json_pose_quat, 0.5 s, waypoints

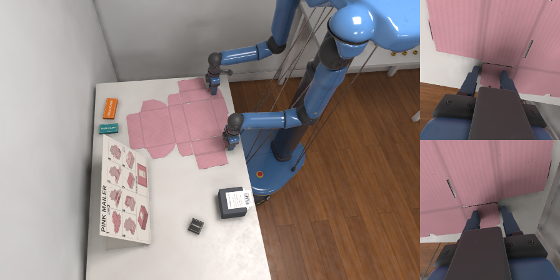R 358 -222 794, 1 4 -100, 0 -100 -4, 50. L 357 141 794, 1 -5 -100, 1 -100 5, 50. Base. Camera 707 859 2180, -16 -47 -87, -97 23 5
{"right": {"position": [0.358, -0.222, 0.794], "rotation": [0.022, -1.000, -0.001, -0.003], "gripper": 0.050}, "left": {"position": [0.357, 0.141, 0.794], "rotation": [0.024, 1.000, 0.003, 0.004], "gripper": 0.050}, "base": [0.000, 0.000, 0.000]}

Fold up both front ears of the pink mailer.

{"right": {"position": [0.354, -0.209, 0.792], "rotation": [0.023, -1.000, -0.001, 0.000]}, "left": {"position": [0.354, 0.127, 0.792], "rotation": [0.029, 1.000, 0.004, 0.000]}, "base": [0.000, 0.001, 0.000]}
